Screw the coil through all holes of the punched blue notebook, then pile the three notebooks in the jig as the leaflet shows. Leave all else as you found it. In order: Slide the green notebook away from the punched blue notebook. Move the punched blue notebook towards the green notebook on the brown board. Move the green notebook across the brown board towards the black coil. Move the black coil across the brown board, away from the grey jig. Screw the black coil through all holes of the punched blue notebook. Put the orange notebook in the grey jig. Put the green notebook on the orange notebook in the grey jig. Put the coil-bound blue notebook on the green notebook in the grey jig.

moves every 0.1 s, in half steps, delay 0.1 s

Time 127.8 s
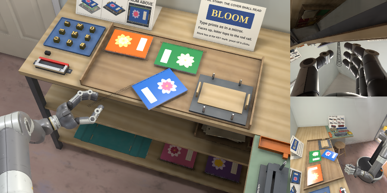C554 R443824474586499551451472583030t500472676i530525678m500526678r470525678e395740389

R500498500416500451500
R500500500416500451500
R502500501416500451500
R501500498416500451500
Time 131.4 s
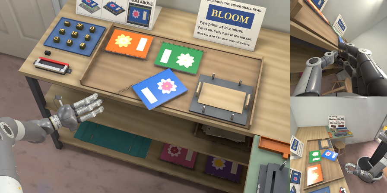C554 R444824474586500551537432437007t500486676i530507677m500517679r470506676e383743383

R502498501589500552500
R501500498573500543500
R498500499538500523500
R500500500
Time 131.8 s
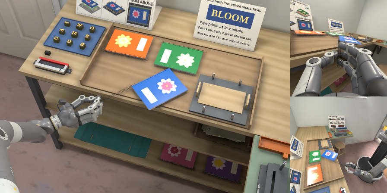C554 R444824474586500551551493414007t500486676i530507677m500517679r470506676e379744381

hold
hold
hold
Re515492510
Re535482520
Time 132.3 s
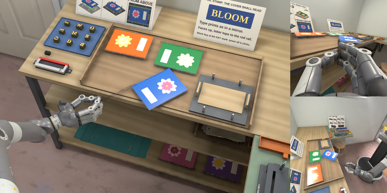C554 R444824474586500551551494414007t500486676i530507677m500517679r470506676e378744381

Re541482522
Rm500490496e542486521
Re543488519
Re546492519
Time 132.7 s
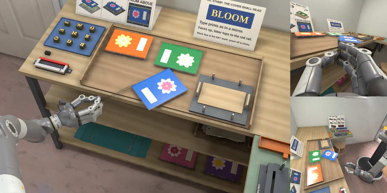C554 R444824474586500551551494414007t500486676i530507677m500517679r470506676e387741385

Re548494517
Re547496514
Re548498513
Re550502511
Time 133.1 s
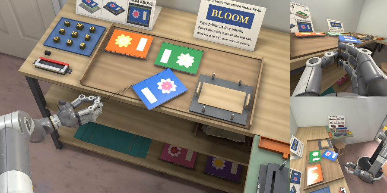C554 R444824474586500551551494414007t500486676i530507677m500517679r470506676e397740389

Re551504510
Re549508509
Re551514507
Re550514504
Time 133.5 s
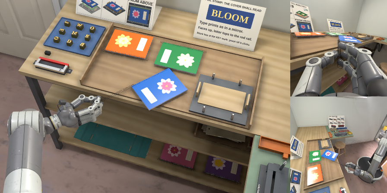C554 R444824474586500551551494414007t500486676i530507677m500517679r470506676e408741392

Re550516501
Re548520500
Re548520497
Re547524496
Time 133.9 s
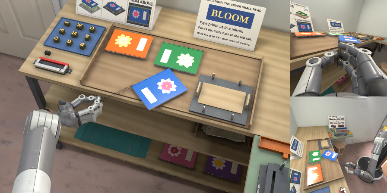C554 R444824474586500551551494414007t500486676i530507677m500517679r470506676e419744392

R503500492501496498500
R505500484500494500500
R508498473500488500500e530476504
R511500463501486498500
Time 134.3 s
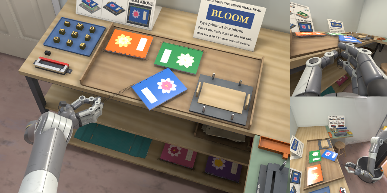C554 R444824473585500553553494415007t500486676i530507677m500517679r470506676e426745392

R515502458500484500500
R514500460500484500500
R515500458500484500500
R518500458500484500500
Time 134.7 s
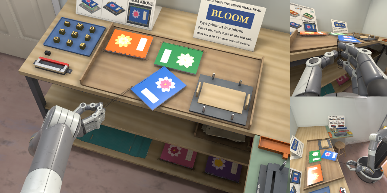C554 R447824464578500563563494422007t500486676i530507677m500517679r470506676e434738393

R520500459501486498500
R520500462501486498500e525486497
R523502462500484500500e535486495
R527500463500484500500e529486495
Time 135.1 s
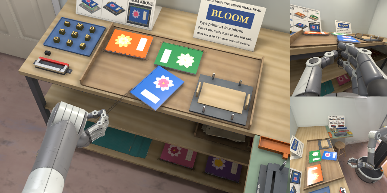C554 R451824455569500572572494431007t500486676i530507677m500517679r470506676e439733392

R526500464500484500500
R526500464501484498500
R527498466501484498500
R530500465500484500500
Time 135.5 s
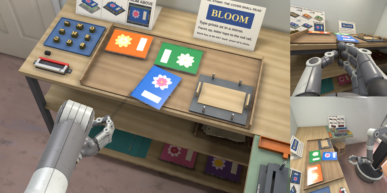C554 R456824448559500581581494441007t500487676i530507677m500517679r470506676e445730391

R530500468500484500500
R530500468500484500500
R533500468500484500500
R534500471501484498500
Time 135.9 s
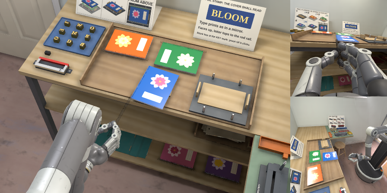C554 R463824440548501588588494452007t500487676i530507677m500517679r470506676e451728390

R532500472501484498500
R532502472500484500500
R527500478500488500500
R518500486500492500500
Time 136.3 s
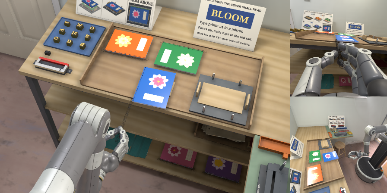C554 R470824434537500593593494463007t500487676i530507677m500517679r470506676e457728388

R509500495
hold
hold
hold
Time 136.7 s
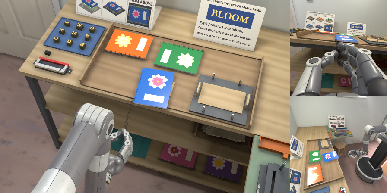C554 R472824432533500594594494467007t500487676i530507677m500517679r470506676e459728387

R496500502
R492500504500502500500
R484500510500506500500e485500506
R476500517500510500500e478500508
R468500521500510500500e475502509
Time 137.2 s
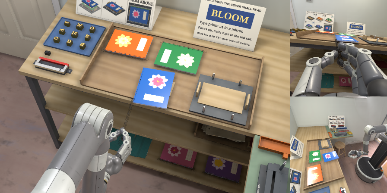C554 R470824433535500594593494465007t500487676i530507677m500517679r470506676e458728388

R467500522500510500500
R469500524500512500500t500505498m500489496
R470500525502512501500
R472500526500510500500
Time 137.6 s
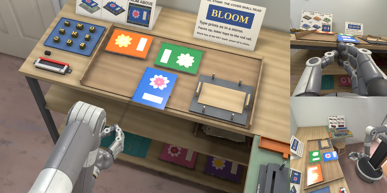C554 R464824438543500590590494457007t500487676i530507677m500517679r470506676e453728389

R472500526500510500500
R472500526500510500500
R474500526500510500500
R481500521499508502500
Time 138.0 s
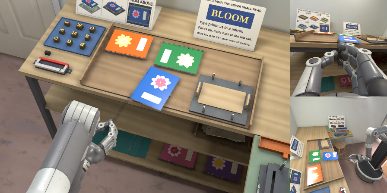C554 R457824444550500586586494450007t500486676i530507677m500517679r470506676e448729391

R489500514499504502500
R495500506500502500500
hold
hold
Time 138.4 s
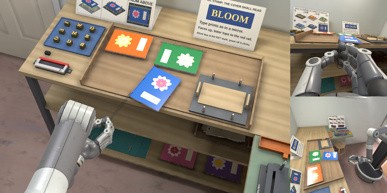C554 R455824447554500584584495446007t500486676i530507677m500517679r470506676e446730391

hold
R500496500
R501494498
R506494492500496500500
R513496487500494500500
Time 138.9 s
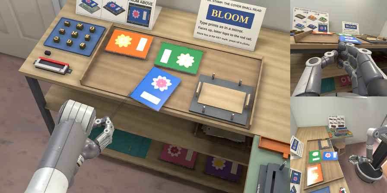C554 R455824447554500584584495446007t500486676i530507677m500517679r470506676e446729391

R519498479500492500500
R526498474500488500500
R530498472500486500500
R531500471500486500500
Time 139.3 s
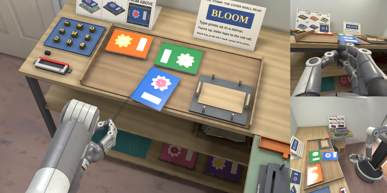C554 R459823443548500587587495452007t500486676i530507677m500517679r470505676e449728390

R530500472501486498500
R531500474501488498500
R533500475500488500500e518500494
R530500478500488500500
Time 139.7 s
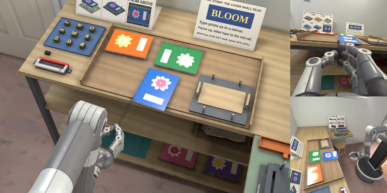C554 R465823437539500592592494461007t500486676i530507677m500517679r470506676e455727389

R524500483500490500500
R517500488500494500500
hold
R501500498
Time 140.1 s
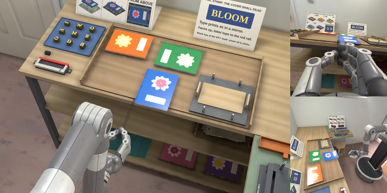C554 R470823433532500595595494468007t500486676i530507677m500517679r470506676e458727388

hold
hold
Rt500505498m500492497
R500500500500500497500t500502499m500497499
R500500500498500496500t500499500i500501500m500501500r500501500
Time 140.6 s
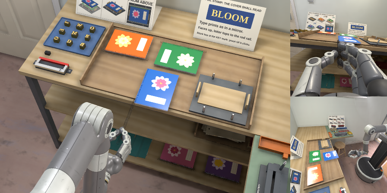C554 R471823433532500595595494468007t500486676i530507677m500517679r470506676e459727387

R500500500498500493500t500498500i500503500m500502500r500503500
R500498500496500486500t500496500i500504500m500503500r500504500
R502500501491500473500t500495500i500505500m500504500r500505500
R500500503479500443500t500489500i500514501m500510500r500515501e441502520
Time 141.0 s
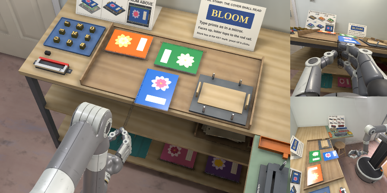C554 R471823433532500595594488468012t500484676i530509676m500519679r470508676e457727388

R500502503470500415500i500513501m500507499r500515501e410504526
R499500504466500401500i500511501m500502499r500512501
R502500504466500399500r500506501
R503500502466500399500e404518511
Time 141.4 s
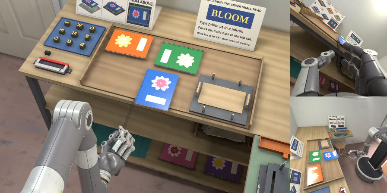C554 R471824434531500595570433477028t500475676i530522677m500527678r470522677e441728392

R502500501467502400500
R499500502467502400500
R502502501467502400500r500501500
R502502501467502400500
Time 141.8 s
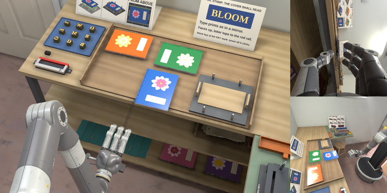C554 R471823434531500595501400500028t500473676i530524678m500525678r470524678e422732394

R500500503467500400500
R500500503466500401500
R500502503467502403500
R502502501469502404500e453522488
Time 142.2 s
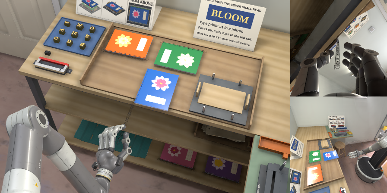C554 R471823435530500595431430521028t500473676i530524678m500525678r470525678e407738392

R503500502469502404500
R503500502469500404500
R500500503469500404500e461522485
R499502502469502404500
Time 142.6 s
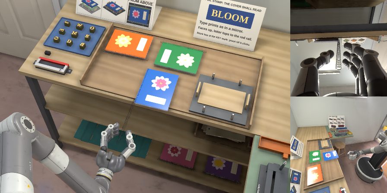C554 R472824436530500595405501530028t500473676i530524678m500525678r470525678e396744388

R500500503469502404500
R502500501469500404500e470524484
R503500502469500404500
R503502502469500407500
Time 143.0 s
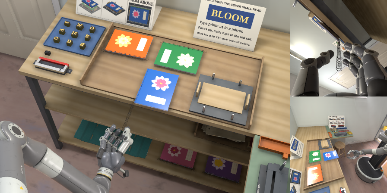C554 R472824436530500595433572521028t500473676i530524678m500525678r470525678e389749385

R500500503471500408500e475520483
R500500503471500408500
R502500501471500408500
R502500501472500409500e481518485
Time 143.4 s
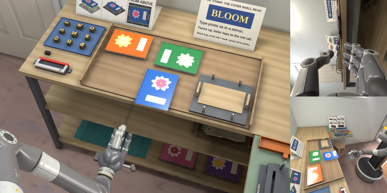C554 R473824437529500596498600500028t500473676i530524678m500525678r470525678e383754381

R502500501473502412500e495504496
R500502503473502418500e500498500
R499500502482500442500e505496504
R500500500491500475500
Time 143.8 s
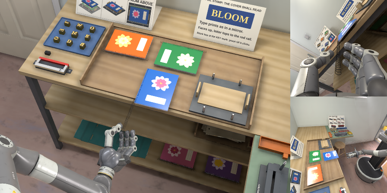C554 R473824437530500595561577481028t500473676i530524678m500525678r470525678e381756379

hold
hold
Rt500502499
Rt500506499i500496500m500495500r500496500
hold
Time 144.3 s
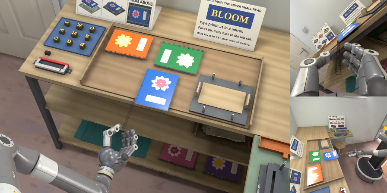C554 R473824437530500595569569478028t500473676i530524678m500525678r470525678e381756379

R500500500502500504500t500505500r500496500
R500500500504500508500t500504500i500496500m500495500r500495500
R500500500505500517500t500504500i500496500m500495500
R500500500509500527500t500504500i500496500r500496500
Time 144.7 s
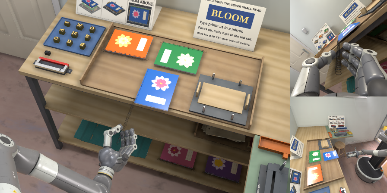C554 R473824437530500595566572479017t500479676i530520678m500520678r470520678e381756379

R500498500518500555500t500504500i500496500m500495500r500495500e517484514
R502500501527500582500t500504500i500496500m500495500
R502500501529498595500t500499500i500496500m500499500r500495500e531474522
R500500500531498596500i500496500m500501499r500495500
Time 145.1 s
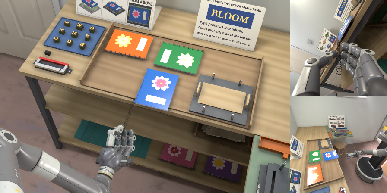C554 R473824438530500595532594490010t500482676i530515678m500516678r470515678e385753382

R502500501531500596500i500496500m500501499r500495500
R500500503531500596500i500496500r500495500e539472521
R499500502529500595500i500496500r500496500
R500500500531498596500i500499500r500499500
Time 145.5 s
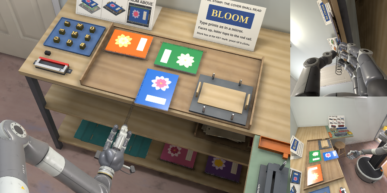C554 R473824438530500595459590513012t500481676i530511678m500517678r470510678e392747386

R500500500531498596500t500504499i500499500m500498500r500499500e545474518
R500500503530500598500t500505500i500498500m500496500r500499500
R502500501530500598500
R502498501531498599500t500501500i500499500m500499500e557472515
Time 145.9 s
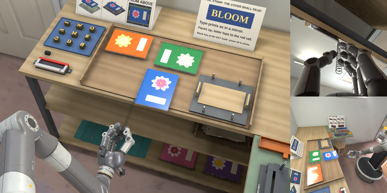C554 R473824438530500595410534528010t500483676i530509678m500516678r470508678e402741390

R502500501533498600500t500504498i500499499m500497498r500497499
R502500501533498600500t500507496i500497498m500495497r500496498
R500500500532498602500e573474507
R499498502532498602500t500508497i500496499m500493498r500496499
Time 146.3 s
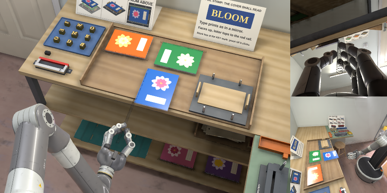C554 R473824438530500595414456527009t500484675i530507677m500517678r470505677e415735393

R502500501532500602500m500492498
R502500501532498602500t500506498
R500500500533498600500
R502500501533498600500t500506498
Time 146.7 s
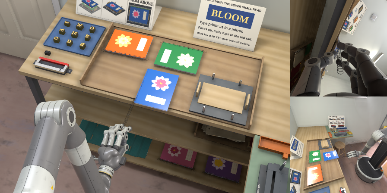C554 R473824438530500595473404508008t500486675i530503676m500517678r470502676e433730393

R502500501532498602500m500491497
R500498500532498602500
R500500500532498602500e586498472
R500502500533498600500
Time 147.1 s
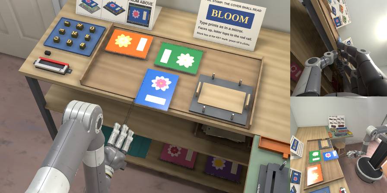C554 R473824439531500595548414484008t500485675i530503676m500517678r470501676e454727389

R500502500533498600500e579502465
R502500501532498602500
R500500500532496602500e572510458
R500500500533498600500
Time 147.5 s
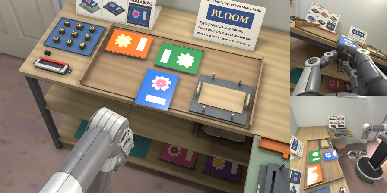C554 R473824439531500595593478470008t500485675i530503676m500517678r470501676e472728381

R500500500531498599500e566514453
R500502500532498602500
R500502500525498578500e543518462
R501500498513498536500
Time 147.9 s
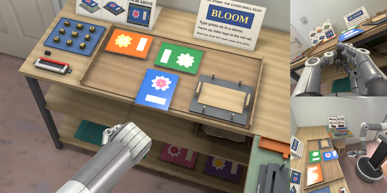C554 R472824439531500595579556475008t500485675i530503676m500517678r470501676e487732370

R497500500
hold
R500500500498498499500
R500500500
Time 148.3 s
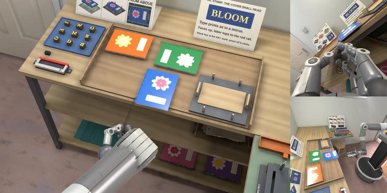C554 R473824439530500595569569479008t500485675i530503676m500517678r470501676e489733368

hold
hold
Rt500505498m500493498
R500500500498500499500t500502499m500498499
R500500500498500496500t500499500i500501500m500501500r500501500
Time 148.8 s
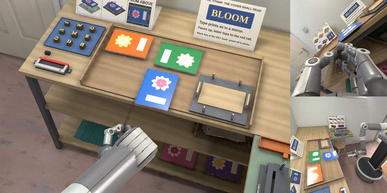C554 R473824439529500596569569479008t500485675i530503676m500517678r470501676e489732368

R500500500498500493500t500498500i500503500m500502500r500503500
R501500498497500485500t500496500i500504500m500503500r500504500
R501500498491500473500t500495500i500505500m500504500r500505500
R500502500482500442500t500488500i500517501m500510500r500518501e466488529
